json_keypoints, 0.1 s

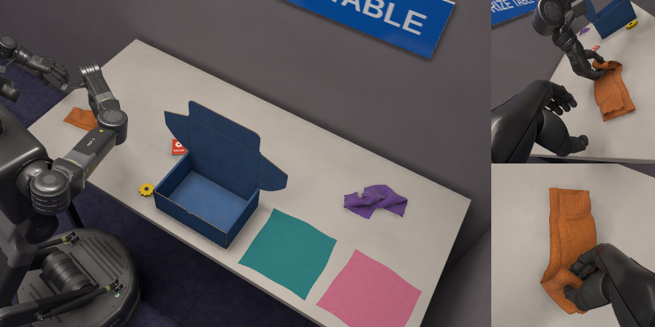R 396 158 846, -18 -62 -77, 21 74 -64, 9, tips 16 37 123, 21 60 125, 4 61 125, -12 57 122, -27 58 109. L 362 390 908, 19 -28 -94, -53 78 -34, 50, tips 15 -14 125, 21 -79 125, 4 -80 125, -12 -80 122, -27 -82 109. Base. Camera -155 -1068 2297, 45 39 -81, 69 -72 4
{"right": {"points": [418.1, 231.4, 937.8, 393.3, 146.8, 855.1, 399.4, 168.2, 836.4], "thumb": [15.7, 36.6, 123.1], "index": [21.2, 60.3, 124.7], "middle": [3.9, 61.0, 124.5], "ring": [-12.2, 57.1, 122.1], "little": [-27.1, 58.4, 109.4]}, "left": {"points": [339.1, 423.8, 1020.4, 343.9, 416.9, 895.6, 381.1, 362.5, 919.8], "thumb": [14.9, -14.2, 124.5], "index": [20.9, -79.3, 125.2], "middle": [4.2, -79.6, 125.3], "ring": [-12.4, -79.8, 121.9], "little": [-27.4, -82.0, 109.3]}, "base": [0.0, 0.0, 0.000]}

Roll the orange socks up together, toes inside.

{"right": {"points": [414.5, 232.4, 937.7, 395.8, 155.4, 847.1, 399.5, 171.1, 835.2], "thumb": [15.5, 40.3, 122.0], "index": [21.1, 57.8, 124.0], "middle": [4.0, 59.8, 124.1], "ring": [-12.1, 57.4, 121.9], "little": [-27.0, 58.4, 109.4]}, "left": {"points": [339.0, 423.9, 1020.3, 343.8, 417.0, 895.5, 381.1, 362.4, 919.8], "thumb": [15.0, -14.4, 124.5], "index": [20.9, -79.6, 125.2], "ring": [-12.4, -80.0, 121.9], "little": [-27.4, -82.1, 109.3]}, "base": [0.0, 0.1, 0.000]}
